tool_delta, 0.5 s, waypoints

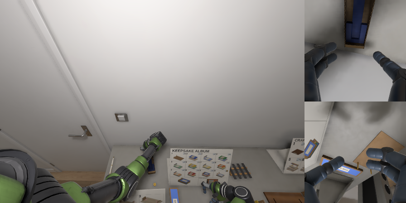R 343 935 145, -24 97 -8, 57 7 -82, 36, tips 0 -27 130, 12 26 130, -12 26 131. L -28 943 456, -3 98 20, -99 0 -16, 68, tips 0 43 145, 12 -42 147, -12 -42 147. Base. Camera 1043, 0 67 74, 100 0 0

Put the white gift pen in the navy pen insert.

R500500500500500500501t500500500i500500500m500500500 L498498500500500500501t500499500i500500500m500500500 B500500500
